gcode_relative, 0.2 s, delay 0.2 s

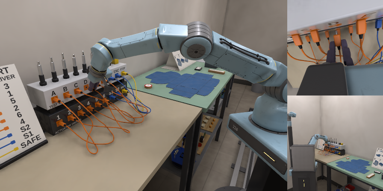R 788 -251 1022, 35 -36 -87, -72 -69 -1, 15. Base. Camera 733 525 1325, -20 -89 -41, -98 22 1

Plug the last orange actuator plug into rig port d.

G91 G1 X4.1 Y-4.8 Z0.4 A-0.2 B0.0 C0.0 S0.0
